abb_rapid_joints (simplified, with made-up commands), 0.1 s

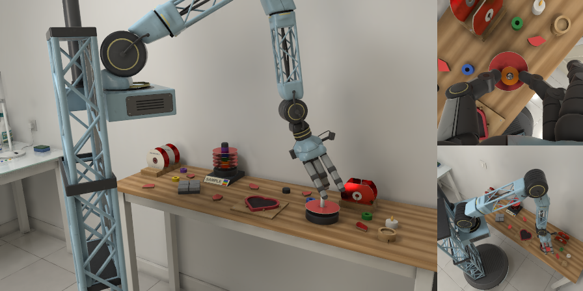R joints 17 55 -4 118 1 -16 93, 655 -236 941, 35 -18 -92, -39 -92 3, 32, tips 0 -29 175, 30 108 170, 0 26 178, -30 107 170. Torso joints 757. Camera -196 -1181 1403, 42 87 -25, 90 -44 -3
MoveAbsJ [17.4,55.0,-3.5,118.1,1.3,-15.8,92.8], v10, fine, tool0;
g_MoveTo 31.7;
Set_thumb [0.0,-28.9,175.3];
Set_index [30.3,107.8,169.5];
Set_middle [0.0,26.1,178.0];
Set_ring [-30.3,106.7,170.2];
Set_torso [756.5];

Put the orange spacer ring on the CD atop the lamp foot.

MoveAbsJ [17.5,58.8,-3.4,116.2,1.3,-17.8,93.0], v200, fine, tool0;
g_MoveTo 16.5;
Set_thumb [0.0,-26.1,174.4];
Set_index [30.3,107.4,170.0];
Set_middle [0.0,21.8,176.7];
Set_ring [-30.3,106.6,170.3];
